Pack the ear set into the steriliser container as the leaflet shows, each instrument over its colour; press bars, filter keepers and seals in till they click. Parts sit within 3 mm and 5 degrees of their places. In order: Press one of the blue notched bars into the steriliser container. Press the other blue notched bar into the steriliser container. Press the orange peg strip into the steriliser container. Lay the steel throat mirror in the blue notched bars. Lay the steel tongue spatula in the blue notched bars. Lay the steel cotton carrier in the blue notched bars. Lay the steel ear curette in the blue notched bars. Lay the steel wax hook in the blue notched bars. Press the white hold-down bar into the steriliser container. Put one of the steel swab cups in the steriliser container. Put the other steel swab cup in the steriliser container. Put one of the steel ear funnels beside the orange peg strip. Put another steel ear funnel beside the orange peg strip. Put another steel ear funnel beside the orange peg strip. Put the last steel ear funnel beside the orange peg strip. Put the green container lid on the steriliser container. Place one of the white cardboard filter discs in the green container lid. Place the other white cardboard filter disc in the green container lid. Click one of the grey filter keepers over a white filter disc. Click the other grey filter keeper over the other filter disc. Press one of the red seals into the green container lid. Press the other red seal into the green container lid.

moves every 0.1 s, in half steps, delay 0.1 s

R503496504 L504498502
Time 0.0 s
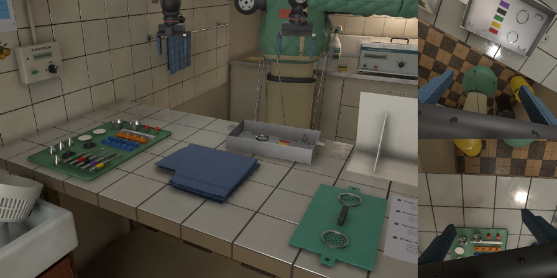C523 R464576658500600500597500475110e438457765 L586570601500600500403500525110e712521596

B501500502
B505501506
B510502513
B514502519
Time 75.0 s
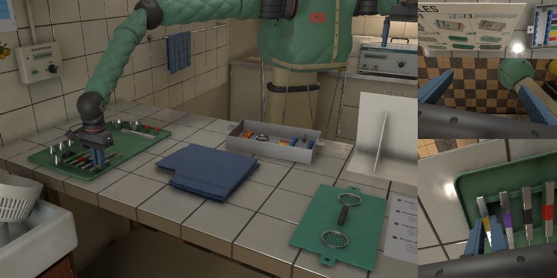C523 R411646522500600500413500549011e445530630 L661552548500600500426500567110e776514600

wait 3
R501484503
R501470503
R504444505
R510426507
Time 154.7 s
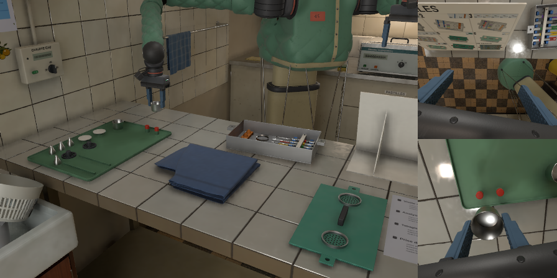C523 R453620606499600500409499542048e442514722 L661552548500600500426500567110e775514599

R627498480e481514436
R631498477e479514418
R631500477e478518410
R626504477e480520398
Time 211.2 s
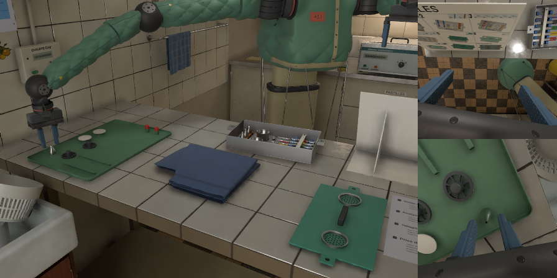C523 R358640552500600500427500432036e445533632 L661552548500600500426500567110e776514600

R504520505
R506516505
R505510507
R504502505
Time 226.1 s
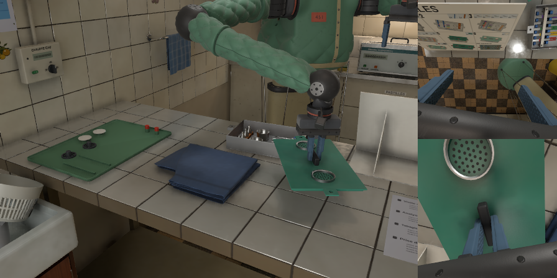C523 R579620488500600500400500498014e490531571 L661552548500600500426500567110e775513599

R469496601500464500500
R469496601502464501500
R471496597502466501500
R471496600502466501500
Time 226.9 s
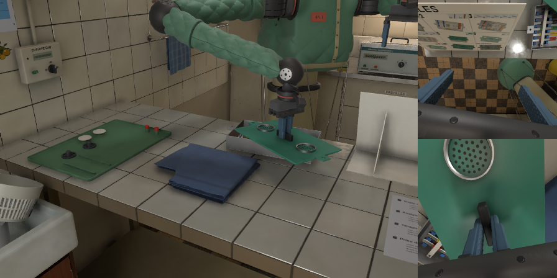C523 R566621530500600499415500447014e465529595 L661552548500600500426500567110e775513599

R472496598502466501500
R474500599502466501500
R480502600500464500500e471496548
R496512595500462500500
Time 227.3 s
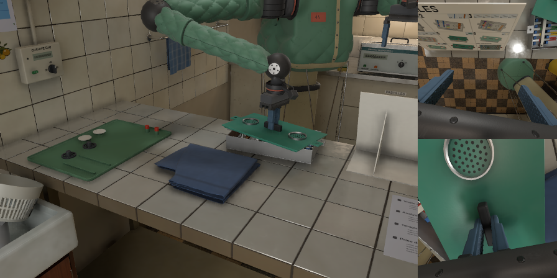C523 R560621550500600500432499427014e455529609 L661552548500600500426500567110e775514599

R515520589500462500500
R530526569502470501500
R533524546502478501500
R528518528502484501500
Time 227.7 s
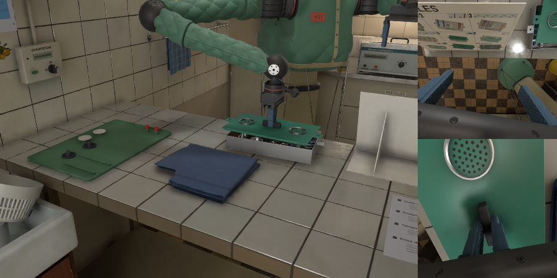C523 R563627567500600500453500412014e453530614 L661552548500600500426500567110e775514600

R520508517500490500500
hold
hold
hold
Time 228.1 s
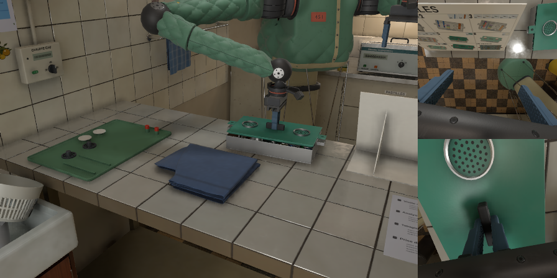C523 R566629570500600500458500409014e455532611 L661552548500600500426500567110e775514599

hold
R504502502
R504510502
R502512501
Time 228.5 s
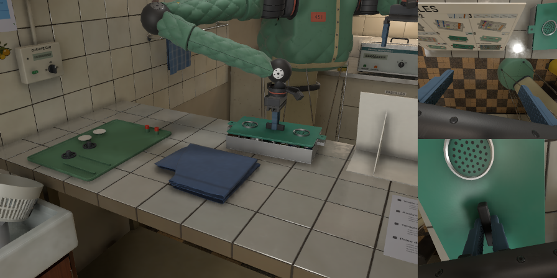C523 R566630570500600500458500409014e455532610 L661552548500600500426500567110e775513599

R501510503
hold
hold
hold
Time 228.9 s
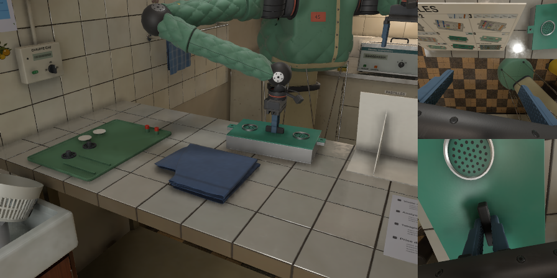C523 R566633570499600500458500409014e455533610 L661552548500600500426500567110e775514599

R501500503498500499514
hold
hold
hold
R502496501500500500500
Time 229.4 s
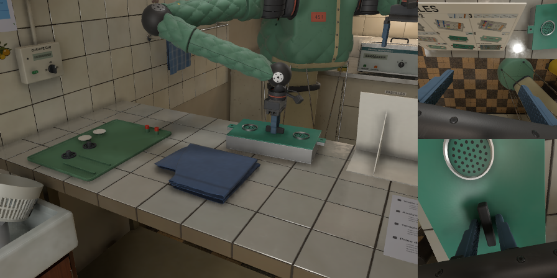C523 R566633570500600500458500409028e455533610 L661552548500600500426500567110e775514599

R504486502
R503472504
R498450504e495482504
R490434506500500500540e490476515
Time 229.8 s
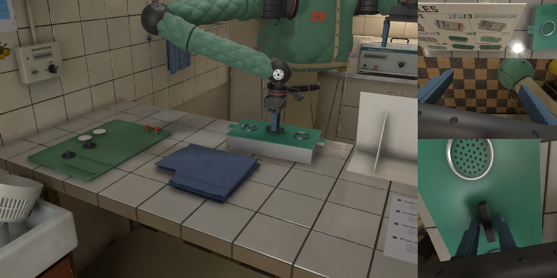C523 R566629570500600500458500409028e455532610 L661552548500600500426500567110e775514599

R463434510500500500540e471478548
R432448515500500500540e461482577
R400468521500500500540e450480607
R383490523500500500531
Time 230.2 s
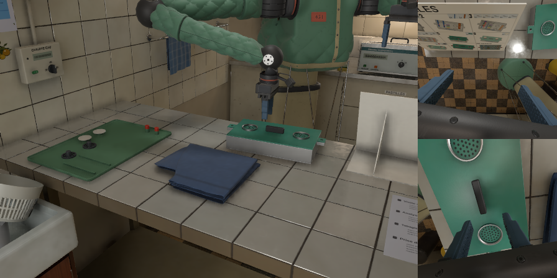C523 R556617571500600500458500409062e448527623 L661552548500600500426500567110e775513599

R375498526
R375498526
R375496524
R374496523
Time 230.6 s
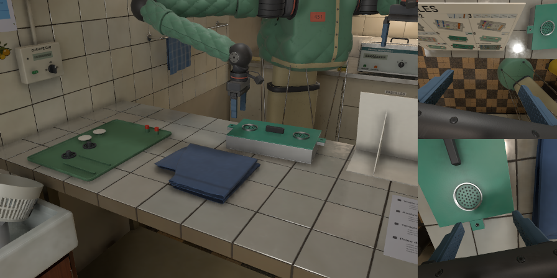C523 R528617576501600500458500409082e438524653 L661552549500600500426500567110e775514599

R375498526e491490610
R373498525e493494602
R375496526e498496591
R373498525e504492581
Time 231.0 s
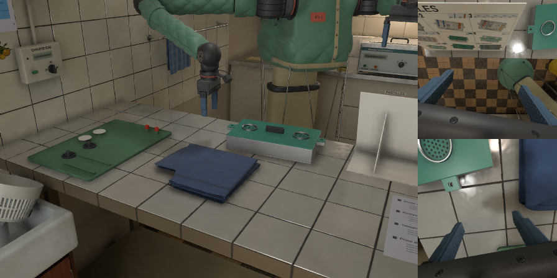C523 R501617581501600500458500409082e435522680 L661552548500600500426500567110e775514599

R372502527e506492568
R375502526e508492556
R375502524e507494548
R375506524e507500539
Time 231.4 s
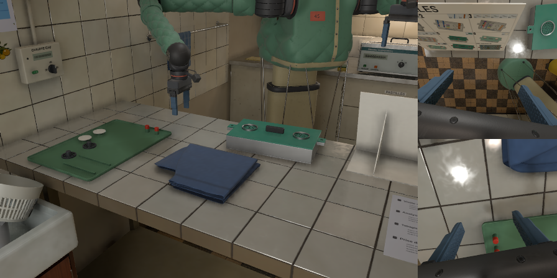C523 R473618586501600500458500409082e437520699 L661552548500600500426500567110e775514599

R375508526e506498528
R376510527e504496522
R377512525e503500513
R375516526e501506503
